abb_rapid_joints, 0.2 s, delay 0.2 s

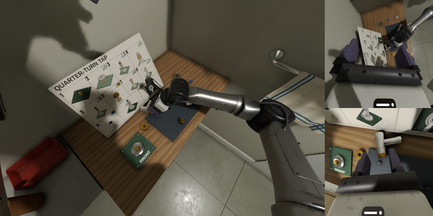R joints 70 29 -79 106 -105 60 11, 507 16 79, 14 58 -80, 90 -41 -14, 48. L joints 98 26 -40 93 -95 100 -4, 530 104 518, 48 -54 -70, -87 -42 -27, 94. Torso joints 264. Base. Head -4 62. Camera 225 -5 575, 47 -4 -88, -8 -100 0
T_ROB_R: MoveAbsJ [70.4,28.9,-78.7,105.6,-104.6,59.5,10.9], vmax, fine, tool0;
T_ROB_R: g_MoveTo 47.8;
T_ROB_L: MoveAbsJ [98.3,25.8,-40.1,92.7,-95.4,99.6,-3.8], vmax, fine, tool0;
T_ROB_L: g_MoveTo 94.0;
Set_torso [264.3];
Set_base [0.0,0.0,0.0];
Set_head [-4.4,61.6];

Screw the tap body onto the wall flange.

T_ROB_R: MoveAbsJ [69.0,27.7,-79.6,103.9,-106.2,58.2,9.7], vmax, fine, tool0;
Set_head [-4.2,61.5];
